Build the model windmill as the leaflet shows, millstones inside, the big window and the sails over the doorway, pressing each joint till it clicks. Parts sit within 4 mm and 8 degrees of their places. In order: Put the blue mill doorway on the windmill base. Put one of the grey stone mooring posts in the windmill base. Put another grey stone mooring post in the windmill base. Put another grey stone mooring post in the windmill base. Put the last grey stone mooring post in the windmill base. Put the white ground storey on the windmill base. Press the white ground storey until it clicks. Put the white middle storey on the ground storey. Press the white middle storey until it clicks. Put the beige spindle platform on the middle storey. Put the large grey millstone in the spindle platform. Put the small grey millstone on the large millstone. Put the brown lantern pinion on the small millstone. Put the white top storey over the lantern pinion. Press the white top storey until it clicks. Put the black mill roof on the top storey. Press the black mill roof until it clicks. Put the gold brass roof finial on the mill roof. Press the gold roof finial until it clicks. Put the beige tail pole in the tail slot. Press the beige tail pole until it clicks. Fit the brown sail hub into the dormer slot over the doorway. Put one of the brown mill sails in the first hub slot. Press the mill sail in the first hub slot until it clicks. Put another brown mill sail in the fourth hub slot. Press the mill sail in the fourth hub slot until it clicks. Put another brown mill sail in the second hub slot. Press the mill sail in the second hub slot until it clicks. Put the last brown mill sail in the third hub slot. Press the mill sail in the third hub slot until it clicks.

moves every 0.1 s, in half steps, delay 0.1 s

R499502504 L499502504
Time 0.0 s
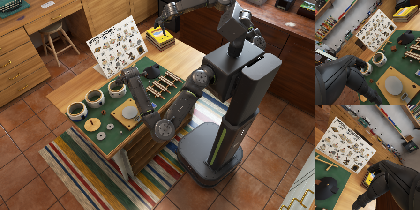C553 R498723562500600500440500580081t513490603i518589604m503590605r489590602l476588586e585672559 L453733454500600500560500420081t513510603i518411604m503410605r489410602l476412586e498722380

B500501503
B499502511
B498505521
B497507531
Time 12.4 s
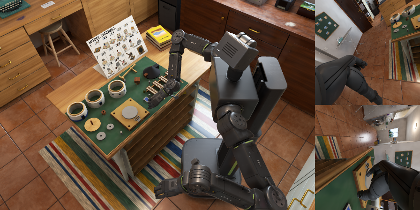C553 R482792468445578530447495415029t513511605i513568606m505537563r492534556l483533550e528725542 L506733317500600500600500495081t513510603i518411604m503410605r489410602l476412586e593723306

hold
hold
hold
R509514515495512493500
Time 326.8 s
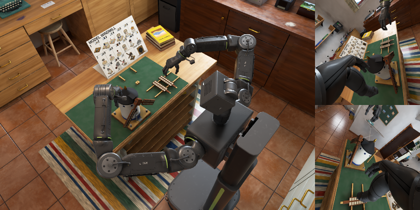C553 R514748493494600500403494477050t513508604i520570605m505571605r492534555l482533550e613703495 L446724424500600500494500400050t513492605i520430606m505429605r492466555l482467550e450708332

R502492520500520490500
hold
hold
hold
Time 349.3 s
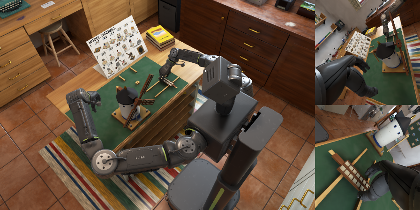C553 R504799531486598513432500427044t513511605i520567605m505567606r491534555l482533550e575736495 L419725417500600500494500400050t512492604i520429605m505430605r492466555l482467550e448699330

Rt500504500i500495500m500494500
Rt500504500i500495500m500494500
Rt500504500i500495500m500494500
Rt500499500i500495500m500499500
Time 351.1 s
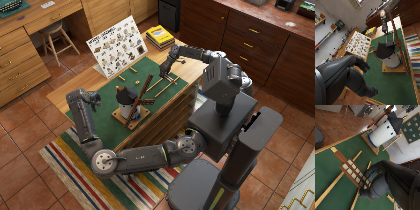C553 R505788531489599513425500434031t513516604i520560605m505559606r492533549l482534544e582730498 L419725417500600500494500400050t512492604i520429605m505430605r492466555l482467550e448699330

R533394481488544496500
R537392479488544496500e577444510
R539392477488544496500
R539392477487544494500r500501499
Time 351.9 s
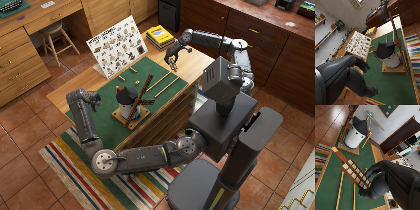C553 R516753524499600503402499479030t513516604i519560605m505559606r492535547l482535543e607713501 L419724417500600500494500400050t512492604i520429605m505430605r492466555l482467550e448699330

R509472495
hold
hold
hold
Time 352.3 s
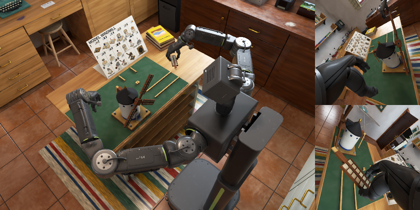C553 R518747523500600500401500488030t513516604i519560605m505559606r492535547l482535543e609711500 L419724417500600500494500400050t512492604i520429605m505430605r492466555l482467550e448699330

B501501500
B506508500
B514520500
Rt501525493r500501500 B521531499
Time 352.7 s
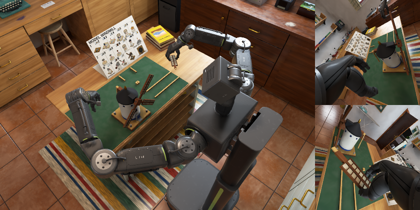C553 R517746523499600500401499488030t513516604i519560605m505559606r492535547l482535543e608711500 L418724417499600500494500400050t512492604i520429605m505430605r492466555l482467550e447699330

B525535499
R494498495 B523532499
B515522500
hold
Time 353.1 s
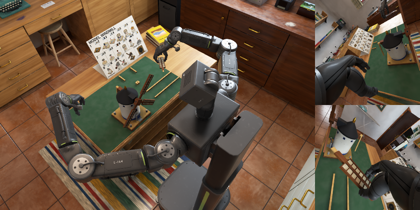C553 R497747519501600500401501488030t512516604i519560605m505559606r492536547l482535543e591711496 L398726414501600500494500400050t512492604i520429605m505430605r492466555l482467550e430700327

hold
hold
hold
hold
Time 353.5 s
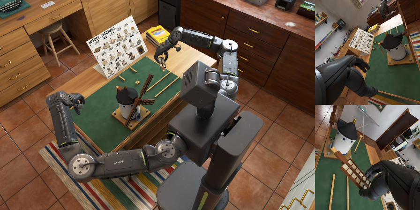C553 R500746519499600500401499488030t512516604i519560605m505559606r492536547l482535543e590711496 L401724414499600500494500400050t512492604i520429605m505430605r492466555l482467550e428699326

hold
hold
hold
hold
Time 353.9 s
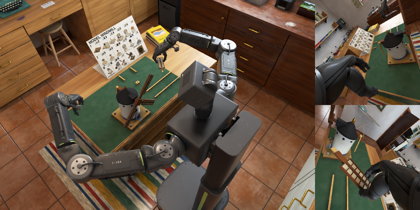C553 R498747519500600500401500488030t512516604i519560605m505559606r492536547l482535543e589711496 L399725413500600500494500400050t512492604i520429605m505430605r492466555l482467550e428699326

hold
hold
hold
hold
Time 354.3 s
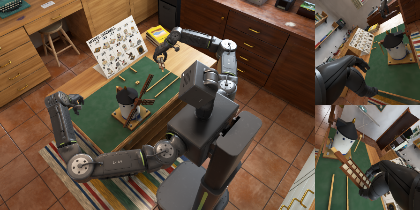C553 R498747519500600500401500488030t512516604i519560605m505559606r492536547l482535543e589711496 L399725413500600500494500400050t512492604i520429605m505430605r492466555l482467550e428699326

B498502494
B495507480
B491513464
B488518450
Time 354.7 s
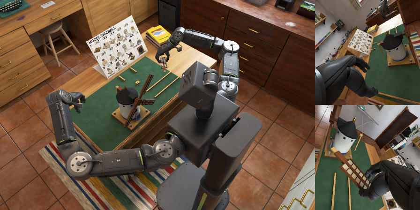C553 R504747519500600500400500492030t512516604i519560605m505559606r492536547l482535543e592711493 L401725418500600500490500400050t512492604i520429605m505430605r492466555l482467550e427699327

B485521440
B484523435
B484522436
B486520442
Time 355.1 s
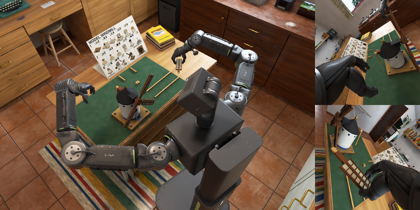C553 R530746513500600500401500510030t512516604i519560605m505559606r492536547l482535543e611711474 L410724432500600500472500404050t512492604i520429605m505430605r492466555l482467550e419699339

B489517453
B492512467
B496505484
hold
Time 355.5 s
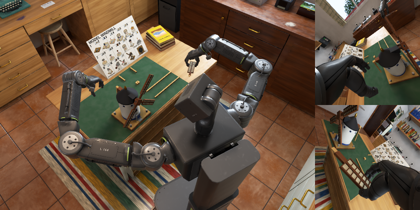C553 R546746507500600500403500523030t512516604i519560605m505559606r492536547l482535543e624711455 L417725442500600500460500408050t512492604i520429605m505430605r492466555l482467550e415699350

hold
hold
hold
hold
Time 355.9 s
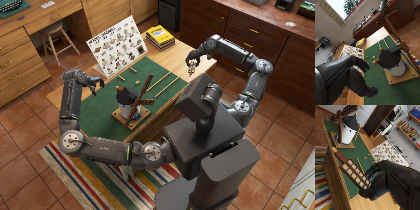C553 R547747508500600500403500523030t512516604i519560605m505559606r492536547l482535543e624711454 L418725443500600500460500408050t512492604i520429605m505430605r492466555l482467550e414699350

hold
hold
hold
R488496486507494498500
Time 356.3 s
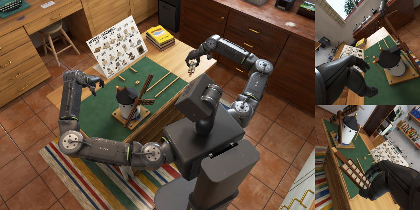C553 R547746507500600500403500523030t512516604i519560605m505559606r492536547l482535543e624711454 L418724442500600500460500408050t512492604i520429605m505430605r492466555l482467550e414699350

R476490473514486496500 L502498497500498500500t500497500i500503500m500502500
R460484458522476495500 L504498498498490499500t500495500i500505500m500505500
R452478449528470494500 L510498500494480498500t500495500i500505500
R447474442531468494500 L516492502491470495500t500495500i500504500m500504500
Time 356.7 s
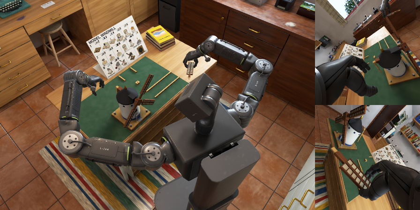C553 R542745503502600509401501514030t512516604i519560605m505559606r492536547l482535543e624711455 L418724442501600500463500407044t512489604i520433605m505433605r492466555l482467550e414699350

R446470439531466494500 L523484500488462496500t501489499i499506500m500505500
R446466436532466495500 L528474497488458496500t500499500i500502500m500501500
R446464434532464495500 L532466492488454498500t501491498i500505499m500505499
R444460432532464495500e476480511 L534460489488454498500t500503500i500499500m500499500e509456505
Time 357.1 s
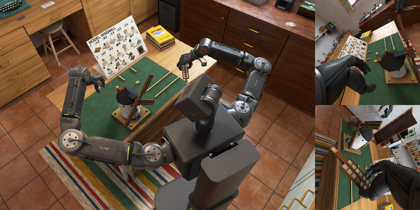C553 R532740494502596529400504494030t512516604i519560605m505559606r492536547l482535543e622709456 L422722442504600493485494401033t513482604i520438605m505437605r492466555l482467550e415697351

R442460431531464497500e472478513 L537454489487454500500e515440504
R441460430532466498500 L540448488487454500500e521428506
R439462429531466499500 L543446488488454503500e527424508
R438462427533464501500 L543446488488452503500e531420509
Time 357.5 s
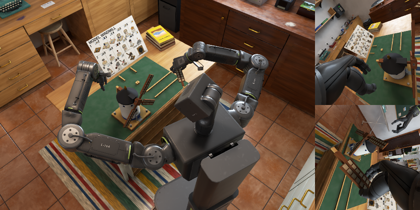C553 R522733483497588547404510475030t512516604i519560605m505559606r492536547l482535543e618706458 L428714440507599487512486402035t513484604i519437605m505437605r492466555l482467550e417688351

R435462425533464501500 L543450488489452504500e538416510
R431466422532464502500 L543454491491452505500e546414513
R427468421533466503500 L542460495489454507500e553412517
R424472422533466503500 L543472501491454508500e561414523
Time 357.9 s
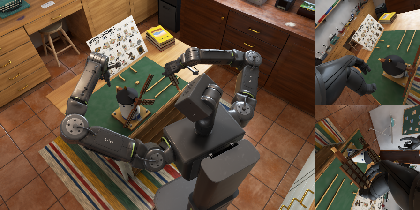C553 R510726471485578561411516458030t512516604i519560605m505559606r492536547l482535543e609702461 L435706439509598483540481410035t513484604i519437605m505436605r492466555l482467550e423674352

R423474420535466505500 L542482508493452509500e567416528
R421478419535466505500 L540498517495452509500e568428536
R418482420533466506500 L537514524497452510500e564444548
R416486420533466506500 L532534533500454510500
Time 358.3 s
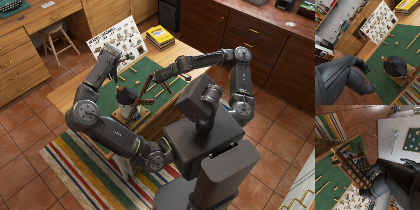C553 R495722458471563571420525445030t512516604i519560605m505559606r492536547l482535543e596698464 L442704441509598481564480426035t513484604i519437605m505436605r492466555l482467550e434660356

R414490421535468507500 L529552541501454511500
R414494421535468507500 L525574548504454511500
R415498424537468509500 L520592555507454511500
R416504425537468509500 L518604558513456513500e545518595
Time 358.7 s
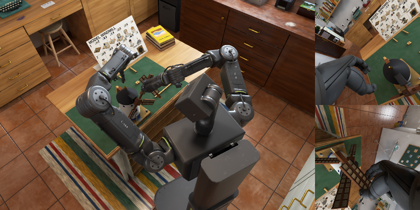C553 R479720445455547576431535437030t512516604i519560605m505559606r492536547l482535543e580695464 L447714448508598484583485447035t513484604i519437605m505436605r492466555l482467550e443655367

R418508430537470509500 L512610556514456514500e546524593
R423512433538470507500 L511602544519460515500e536530583
R426516439539472508500 L507590533520464513500e523536567
R433520446539472508500 L505582517515476510500
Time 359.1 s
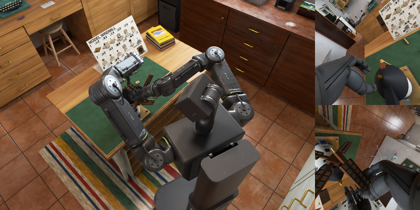C553 R464721433440528575441547434030t512516604i519560605m505559606r492536547l482535543e563695461 L449732458503600494595495469035t513484604i519437605m505436605r492466555l482467550e450659382

R439522451538472510500 L502574507511488506500
R449524462540474511500 L502560501
R458526469540474511500 L501544498
R469528481541476510500 L502532497
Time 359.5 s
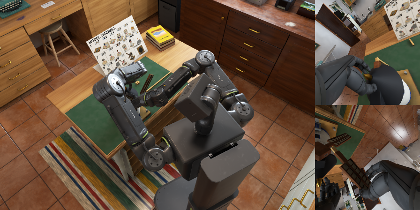C553 R453724425427507568448559438030t512516604i519560605m505559606r492536547l482535543e552697457 L449744460500600500597500477035t513484604i519437605m505436605r492466555l482467550e451664389

R482526491539478508500 L502524497500500500500
R494524498532482508500e500506500 L502520497
R500518503523486506500e508508506 Lt500498500m501500500
R501512506513492503500e506506505 Lt500491499i500504499m500504500r500500499l500500499
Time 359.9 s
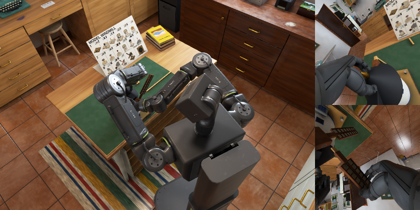C553 R450728423419489558452569446030t512516604i519560605m505559606r492536547l482535543e549699456 L449746459499600501597501477040t513487604i520435605m505434604r492466555l482467550e451666391

R502506504e505506504 Lr500499498
Re503498500 Li500505500l500500498
hold
R500498500
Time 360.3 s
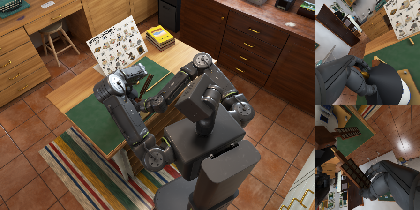C553 R450729424418487556453571448030t512516604i519560605m505559606r492536547l482535543e550700457 L449746460499600501597501477040t513487604i520435605m505433604r492466553l482467548e451666391

hold
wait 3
R499500502
R499500504
hold
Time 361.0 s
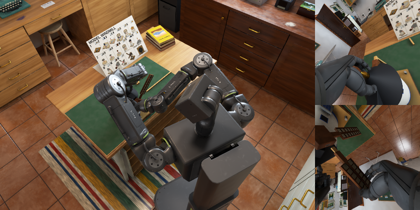C553 R450729424418487556453571448030t512516604i519560605m505559606r492536547l482535543e550699457 L449746460499600501597501477040t512487604i520435605m505434604r492466553l482467548e451666391

hold
R499500502
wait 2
R503504502503498500500
R505506507t501524493i499487496m500487495
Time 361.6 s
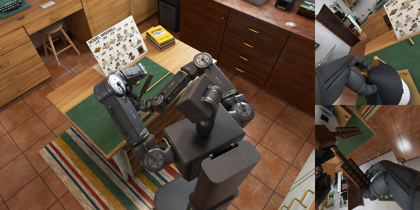C553 R450729424418487556453571448030t512516604i519560605m505559606r492536547l482535543e550699457 L449746460499600501597501477040t512487604i520435605m505434604r492466553l482467548e451666391

R505506507503498500500
hold
hold
hold
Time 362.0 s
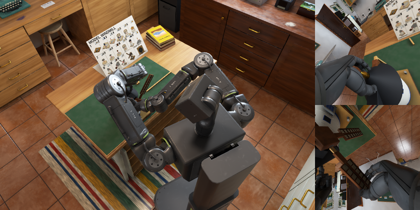C553 R450729425417486555454572448030t511516604i520559605m505559605r492536547l482535543e551700457 L449746460499600501597501477040t512487604i520435605m505434604r492466553l482467548e451666391

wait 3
R502500501499498502500t503525494m500488496
R502500501496498505500
R503500500495498506500
R501502498496498505500
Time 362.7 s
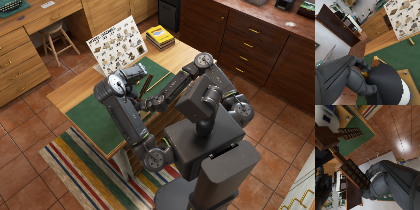C553 R450729425417485554453571447030t511516605i520559605m506559605r492536547l482535543e552701458 L449746460499600501597501477040t512487604i520435605m505434604r492466553l482467548e451666391

hold
R500500500t504525493
hold
hold
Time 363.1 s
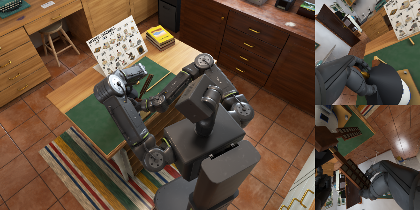C553 R451730425417485554452569446030t512516605i520559605m506559605r492536547l482535543e553702458 L449746460499600501597501477040t512487604i520435605m505434604r492466553l482467548e451666391

hold
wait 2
R502502501502500501500
R502506501503500502500
R503508505
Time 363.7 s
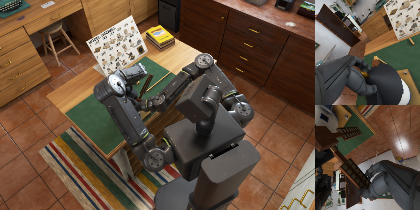C553 R451730425417484554452569446030t512516605i520559605m506559605r492536547l482535543e553702458 L449746460499600501597501477040t512487604i520435605m505434604r492466553l482467548e451666391

R505510507
hold
hold
hold
